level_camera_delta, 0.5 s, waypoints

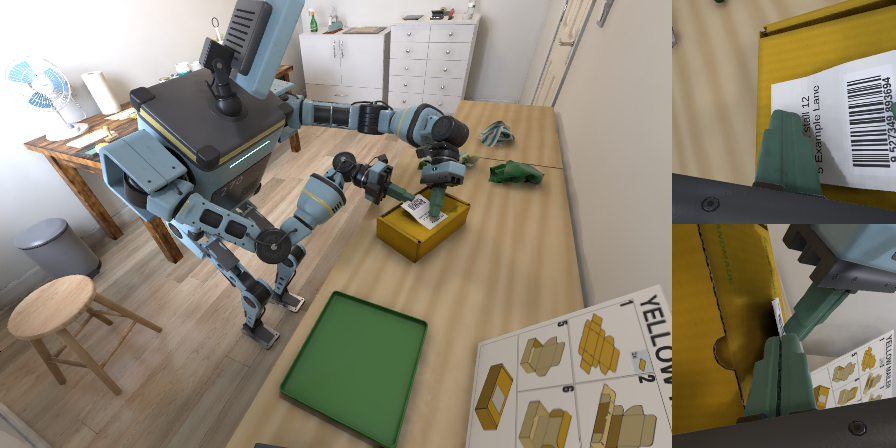R 161 496 657, 80 18 -57, 14 -98 -12, 0. L 214 500 598, -25 71 -65, -38 55 74, 0. Base. Camera 594, -5 66 75, 100 7 0

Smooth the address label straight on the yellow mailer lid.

R500501500500501500510 L500510501 B500500500
